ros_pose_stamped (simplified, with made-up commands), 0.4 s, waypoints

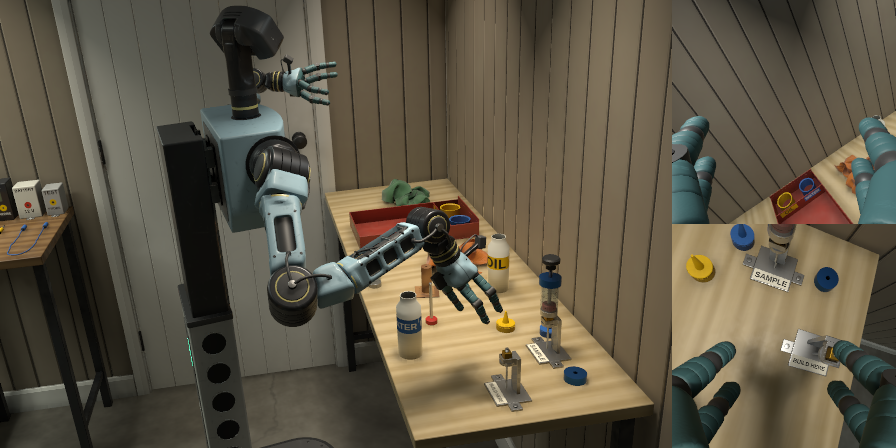R 414 -423 173, 45 -9 -89, 12 -98 16, 75, tips 19 -45 131, 19 46 131, -19 45 131, -19 -45 131. L 369 389 515, 88 -47 -7, -46 -78 -43, 112, tips 19 66 131, 19 -66 131, -19 -66 131, -19 66 131. Base. Camera -206 -1568 902, 26 89 -38, 95 -30 -8
right_pose: {position: {x: 0.4144, y: -0.4226, z: 0.1731}, orientation: {x: 0.969, y: 0.076, z: 0.227, w: 0.063}}
right_gripper: {position: 0.0748}
right_thumb: {thumb_x: 0.0186, thumb_y: -0.0451, thumb_z: 0.1314}
right_index: {index_x: 0.0186, index_y: 0.0459, index_z: 0.1314}
right_middle: {middle_x: -0.0186, middle_y: 0.0449, middle_z: 0.1314}
right_ring: {ring_x: -0.0186, ring_y: -0.0453, ring_z: 0.1310}
left_pose: {position: {x: 0.3685, y: 0.3886, z: 0.5151}, orientation: {x: 0.653, y: -0.331, z: 0.681, w: 0.017}}
left_gripper: {position: 0.1117}
left_thumb: {thumb_x: 0.0186, thumb_y: 0.0661, thumb_z: 0.1310}
left_index: {index_x: 0.0186, index_y: -0.0661, index_z: 0.1310}
left_middle: {middle_x: -0.0186, middle_y: -0.0661, middle_z: 0.1310}
left_ring: {ring_x: -0.0186, ring_y: 0.0662, ring_z: 0.1310}
base: {forward: 0.0000, left: 0.0000, turn_left: 0.000}

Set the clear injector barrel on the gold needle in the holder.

right_pose: {position: {x: 0.4050, y: -0.2859, z: 0.1849}, orientation: {x: 0.938, y: 0.300, z: 0.154, w: 0.079}}
right_gripper: {position: 0.0750}
right_thumb: {thumb_x: 0.0186, thumb_y: -0.0457, thumb_z: 0.1310}
right_index: {index_x: 0.0186, index_y: 0.0463, index_z: 0.1313}
right_middle: {middle_x: -0.0186, middle_y: 0.0453, middle_z: 0.1314}
right_ring: {ring_x: -0.0186, ring_y: -0.0447, ring_z: 0.1311}
left_pose: {position: {x: 0.3688, y: 0.3887, z: 0.5151}, orientation: {x: 0.652, y: -0.331, z: 0.682, w: 0.017}}
base: {forward: -0.0001, left: -0.0002, turn_left: 0.000}
